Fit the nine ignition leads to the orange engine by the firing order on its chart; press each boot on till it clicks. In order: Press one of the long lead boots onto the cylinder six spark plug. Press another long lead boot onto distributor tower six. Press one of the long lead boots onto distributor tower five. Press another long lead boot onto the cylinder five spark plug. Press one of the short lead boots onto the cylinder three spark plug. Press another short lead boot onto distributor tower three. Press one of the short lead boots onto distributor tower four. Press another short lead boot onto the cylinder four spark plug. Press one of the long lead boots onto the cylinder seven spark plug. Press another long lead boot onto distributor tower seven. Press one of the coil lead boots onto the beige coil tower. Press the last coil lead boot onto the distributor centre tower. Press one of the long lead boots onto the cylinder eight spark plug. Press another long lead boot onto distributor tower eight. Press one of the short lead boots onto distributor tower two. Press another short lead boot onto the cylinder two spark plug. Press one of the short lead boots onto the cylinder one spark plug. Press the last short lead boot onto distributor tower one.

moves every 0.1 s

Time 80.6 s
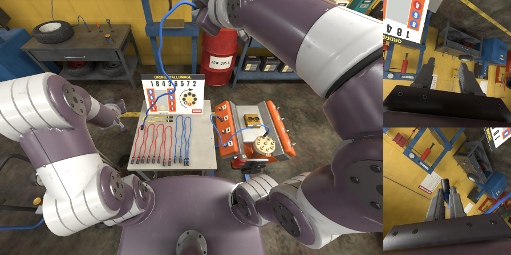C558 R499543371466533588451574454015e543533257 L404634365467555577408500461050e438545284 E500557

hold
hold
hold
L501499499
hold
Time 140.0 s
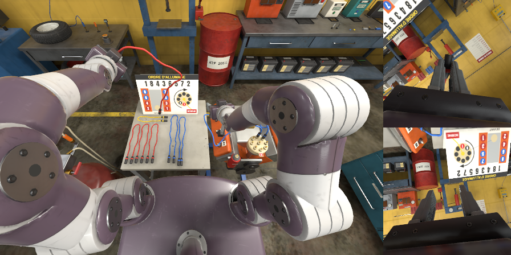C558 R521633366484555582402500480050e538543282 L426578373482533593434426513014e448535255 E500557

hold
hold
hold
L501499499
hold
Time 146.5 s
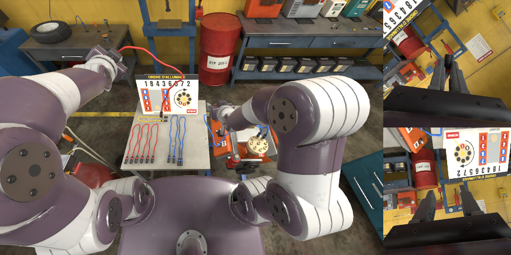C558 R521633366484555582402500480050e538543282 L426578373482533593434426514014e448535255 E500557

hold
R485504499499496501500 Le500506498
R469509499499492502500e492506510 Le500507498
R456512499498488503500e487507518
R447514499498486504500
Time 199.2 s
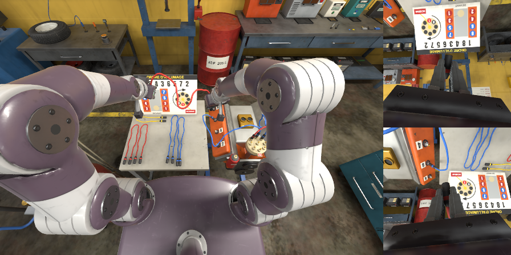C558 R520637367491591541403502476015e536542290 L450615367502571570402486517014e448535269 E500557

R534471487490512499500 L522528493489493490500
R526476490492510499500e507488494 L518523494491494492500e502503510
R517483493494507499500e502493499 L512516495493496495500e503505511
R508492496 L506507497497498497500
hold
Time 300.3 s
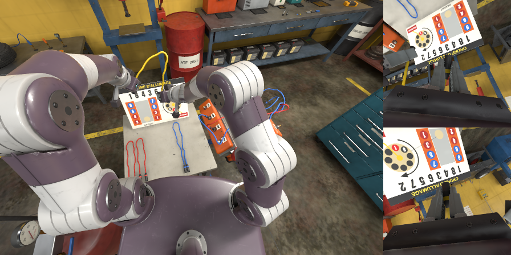C558 R457633379440558555422473444015e516554304 L432614369492584554407474526015e446537274 E500557

R552493492510513491500 L526510495500495492500e503497503
R550493493508512488500 L527511494499495492500
R550495491501511486500 L528513494499495492500
R553496489495510486500 L528512494499495491500
R554496487489509488500 L528512494499495491500
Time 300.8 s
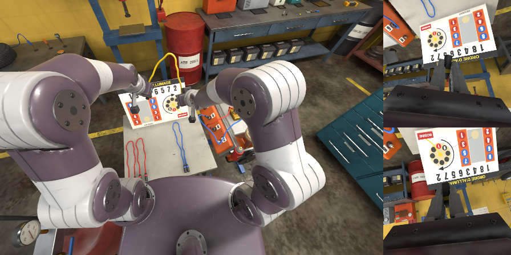C558 R484631375465566566409493460015e525546293 L446621367499585553402488517015e447537276 E500557

R555495488486509490500e521491481 L527512494499495492500e502500502
R555494488485508491500e519491485 L525510494499496493500
R555494487484509492500 L522509494499496494500
R555494487484509493500 L516507496499497495500
R554496487484510493500 L511505497499498496500
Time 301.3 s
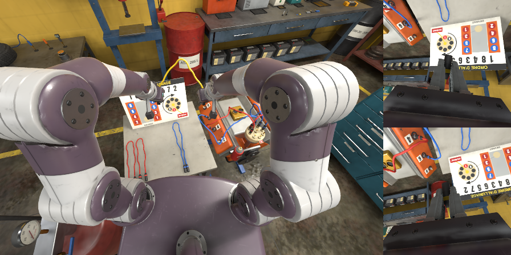C558 R511629368485586549403497475015e534541285 L456626365504586551400499510015e449537278 E500557

R551495487484510494500 L507501498
R548494487485510494500
R539495489487508496500
R529497491490507497500
R517497495494504498500
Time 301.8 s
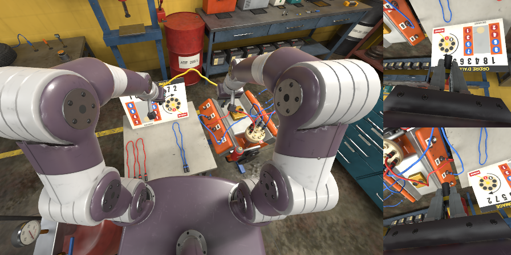C558 R531627363496595530401499489015e539540285 L457627365505586551400500510015e449537278 E500557

hold
hold
hold
R500499498
hold
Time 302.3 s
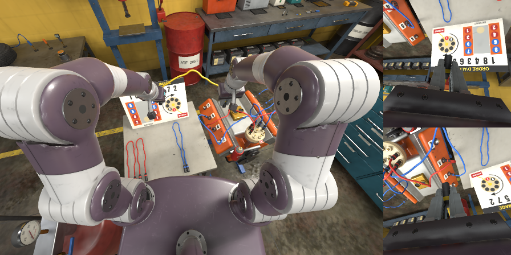C558 R532627363497596528401500490015e539540286 L457627365505586551400500510015e449537278 E500557

B497495504
B491485511
B484474519
B478464526
L506497495 B473455532
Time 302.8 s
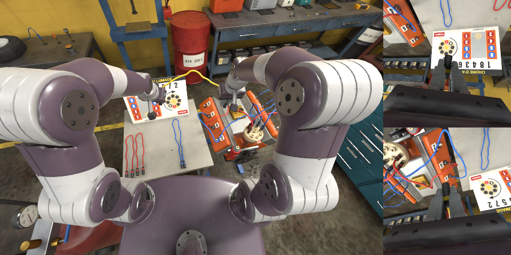C558 R533627362497596528401500490015e539539285 L458627364505586551400500510015e449537279 E500557

B470449536
B468445539
B467444540
B468445540
B470449537
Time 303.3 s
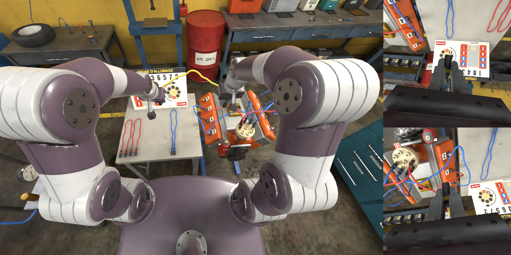C558 R531627363497596528401500490015e537540287 L457627365505586551400500510015e447537281 E500557

B474455533
B478463527
B483472520
B490483512
hold
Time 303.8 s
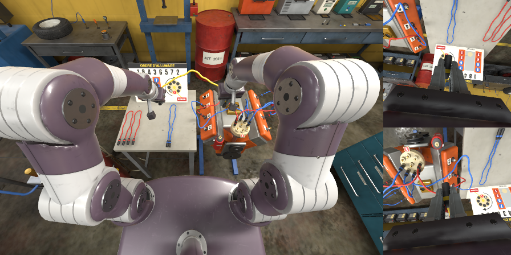C558 R531627363497596529401500490015e537540287 L456626365504586551400499510015e447537280 E500557

hold
hold
hold
hold
hold
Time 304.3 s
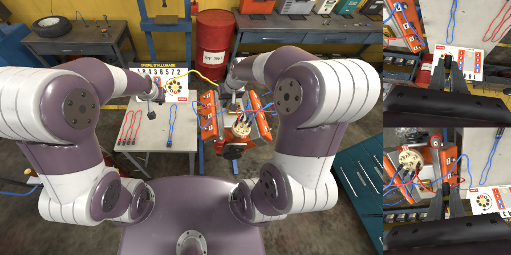C558 R532627363497596528401500490015e539540285 L457627364505586551400500510015e449537278 E500557

hold
hold
hold
hold
hold
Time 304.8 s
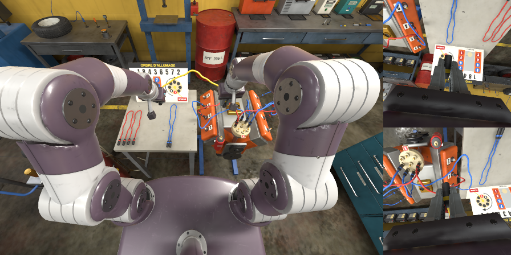C558 R532627363497596528401500490015e539540286 L457627365505586551400500510015e449537278 E500557

R507503499501502500500 L514504495502503500500
R514507499502504500500 L528511492505507499500
R521510500503506500500 L541516490507511498500
R526513501504507500500 L549519488508514497500
R529515502505508500500 L553521486508515497500
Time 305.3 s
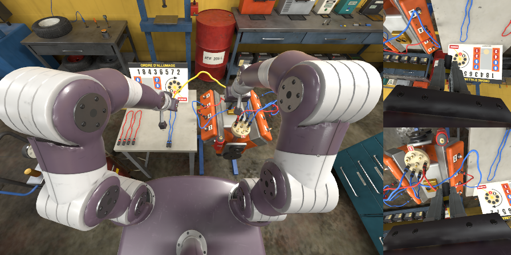C558 R541633364499594533400500499015e541540287 L474634361515580558404499526015e452539279 E500557

R530515502505509500500 L555521486509515497500
R531515502505509499500 L556521485509514496500e520510515
R531516501505509499500 L556520484508514495500e522511517
R531516501505509499500 L554522484507515495500e525515520
R531516501504508499500 L552524485508515494500
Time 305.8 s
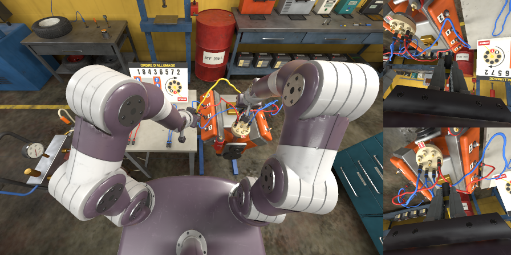C558 R557642366506591540401500515015e546543290 L502646355535570562413499550015e463545288 E500557

R530515502504508499500 L548528486508513494500
R530515502505508499500 L543532487507511494500
R531515502505508498500 L537537489507510494500
R531515501505508498500 L533541490507509493500
R531515501505508498500 L531544491506508494500
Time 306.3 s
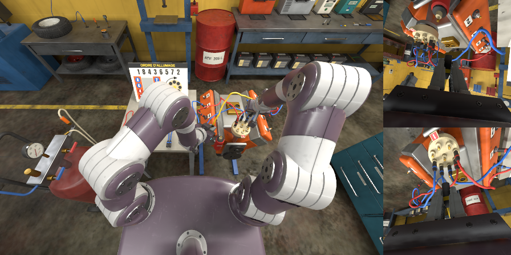C558 R574650367513588546404500529015e551547296 L523666350553557563423500564015e480563300 E500557

R530515501504508498500 L530544494505507495500
R528514501504507498500 L530542502503505497500
R526512500504506498500 L528539510501503499500
R520509499503505499500 L522530513500502500500
R514505499502504499500 L516520512
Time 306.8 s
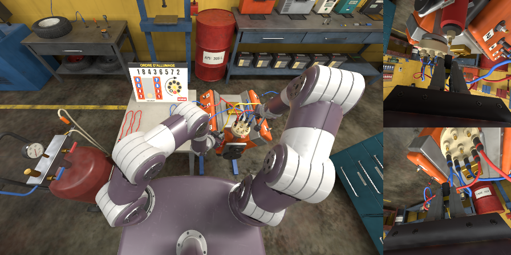C558 R586658368521584549408500539015e557553300 L537685354559553561428500569015e492586307 E500557

R507501499 L507510507
hold
hold
R498499499
hold
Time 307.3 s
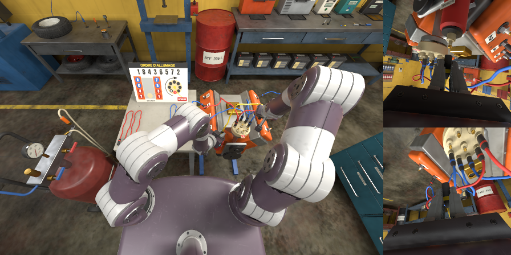C558 R588658368522584550408500540015e559554301 L539687356559553561428500569015e494589309 E500557

L500500499
hold
L499499499
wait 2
R497498499
hold
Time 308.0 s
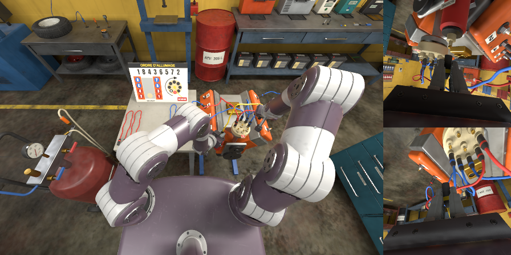C558 R588658368522584550408500540015e559554301 L539687356559554561428500569015e494589308 E500557

hold
hold
L499503498
L499507498
L499508499
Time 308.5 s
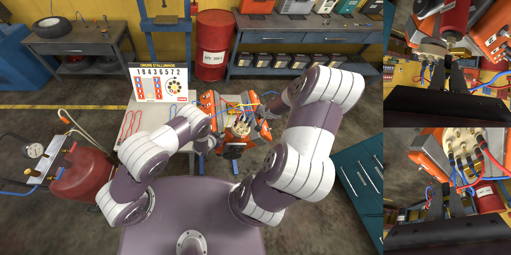C558 R588658368522584550408500540015e559553301 L539689356559554561428500569015e494591309 E500557

L499507499
L498506498
L498505498
L499503499
hold
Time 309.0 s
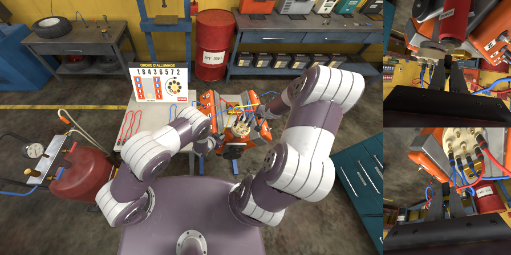C558 R588658368522584550408500540015e559553301 L539692356559553561428500569015e495594309 E500557

hold
L499503499
L499508499
L499511498500501500500
L499513498
L499513499
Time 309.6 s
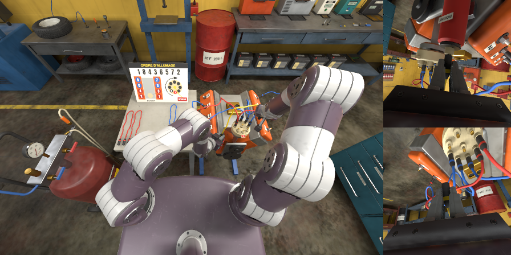C558 R588658368522584550408500540015e559554302 L539694356559552561428500570015e496597311 E500557

L499508499
L499503499
L499498499
L499497498
hold
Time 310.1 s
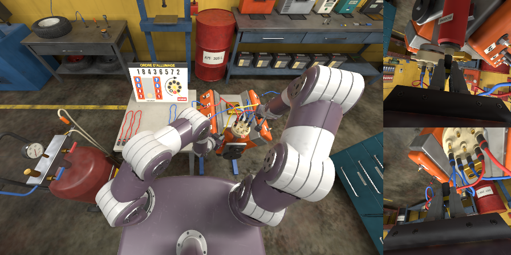C558 R588658368522584550408500540015e558553301 L539695355559554560428501570015e494596309 E500557

hold
hold
hold
L499497498500500499517
hold
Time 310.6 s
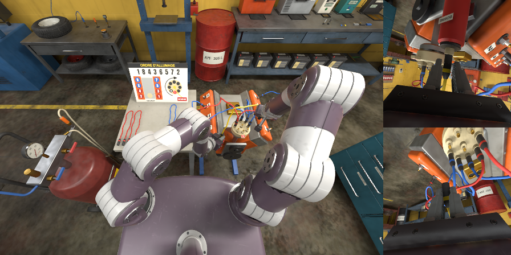C558 R588658368522584550408500540015e558553301 L539694355559554560428500570024e495596309 E500557

hold
L498499499
L496497498
L492493493
L488489488
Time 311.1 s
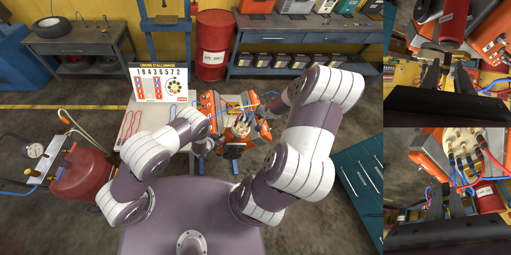C558 R588658368522584550408500540015e558553301 L537692353559553560428501570032e494594309 E500557

L486486485501500500500
L484483483
L481479480
L478475480
L477473482500499500500
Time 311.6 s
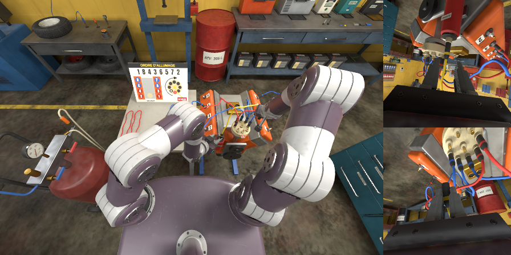C558 R588658368522584550408500540015e559553301 L527682344559553561428500570032e490584305 E500557

L475470487500497500500
L474466495500496500500
L472463501501495500500
L472461504501493499500
L471461505501493499500
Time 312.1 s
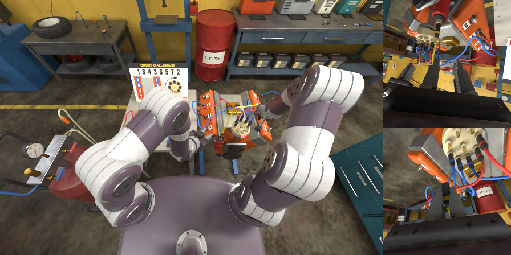C558 R588658368522584550408500540015e559554301 L513663343554553566422500563032e479566300 E500557

L470462505500492500500
L468463507500491500500
L466466509501490500500
L463469511501489500500
L460472513501488500500
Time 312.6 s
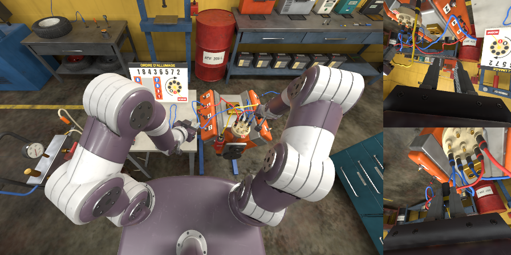C558 R588658368522584550408500540015e559554302 L496646348542552574413500549032e464550290 E500557

L458476515500487500500
L457481517500486500500
L456484519501486500500
L455487519501485500500
L453489520501485500500
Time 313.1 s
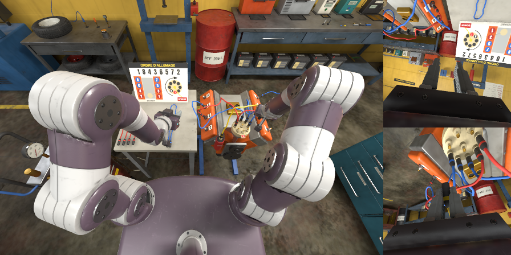C558 R588658368522584550408500540015e559554301 L473637357523552582404501527032e454544284 E500557

L453491520501485500500
L453491519500485500500
L453491517500485501500
L452491515501485501500
L451491511501486500500
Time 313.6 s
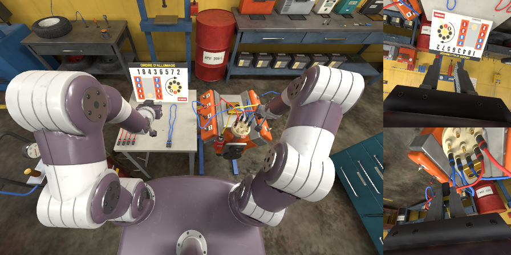C558 R588658368522584550408500540015e559554301 L449633366502551586400500502032e448543284 E500557

L450490508501486500500
L449490504501486500500
R496502498501499499500 L449490500500486501500
R488507496503495497500 L450490497500486501500
R480513494504491496500 L450490493501486500500
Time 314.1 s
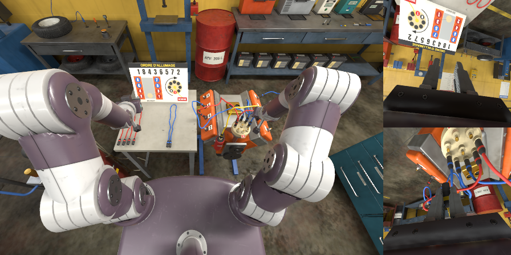C558 R585660367522582553406502535015e558554302 L423629367482551584402500479032e443541282 E500557

R474519494505488494500 L450490490501486500500
R474522497507486495500 L450490489500486501500
R480522502508485499500 L450491488500486501500
R486520509508485503500 L452491488501486501500
R491520513507485505500 L454490488501487501500
